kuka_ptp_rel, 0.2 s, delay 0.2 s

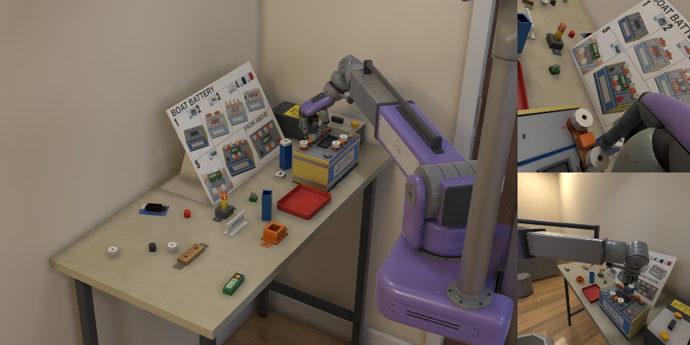R joints 53 88 222 37 -85 -87, 565 -486 127, 0 0 -100, 85 53 0, 3, tips 15 31 121, 16 64 122, 7 35 84, -9 31 76, -18 31 67. Torso joints 697. Base. Camera -220 1504 1245, 37 -78 -50, -90 -44 0

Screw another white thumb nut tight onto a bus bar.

PTP_REL {A1 -0.33, A2 -0.03, A3 -14.9, A4 -1.43, A5 4.68, A6 6.33}
GRIP(0.0)
SET_thumb({thumb_x 0.7, thumb_y -4.1, thumb_z 2.2})
SET_index({index_x -0.5, index_y 5.2, index_z 2.4})
SET_middle({middle_x 0.0, middle_y -0.2, middle_z -2.2})
SET_ring({ring_x 0.1, ring_y -0.5, ring_z -1.8})
SET_little({little_x -0.6, little_y -1.2, little_z -2.6})
